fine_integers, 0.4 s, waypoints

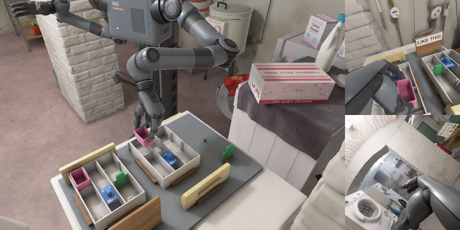R 290 -493 333, 86 50 7, 50 -86 4, 96, tips 17 -13 122, 29 106 124, 6 107 125, -18 107 121. L 569 355 114, 33 -12 -94, -26 -97 3, 36, tips 17 -10 124, 26 -79 125, 6 -45 63, -14 -43 56. Base. Camera 1037 706 646, -69 -37 -62, -47 88 0
28971,-49276,33255,-18491,-5466,-20134,9600,1684,-1268,12194,2905,10595,12350,560,10699,12462,-1797,10678,12109,56927,35490,11403,29943,-3835,5392,3577,1665,-998,12365,2647,-7915,12507,560,-4535,6317,-1354,-4266,5637,0,0,0

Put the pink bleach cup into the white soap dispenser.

28891,-49260,33296,-18475,-5477,-20143,9600,1682,-1267,12194,2905,10594,12350,560,10698,12462,-1797,10677,12109,58055,35030,10967,29880,-4009,5452,2077,1942,-2624,12251,2553,-6362,12268,560,-4498,6348,-1338,-4224,5665,-4,0,1
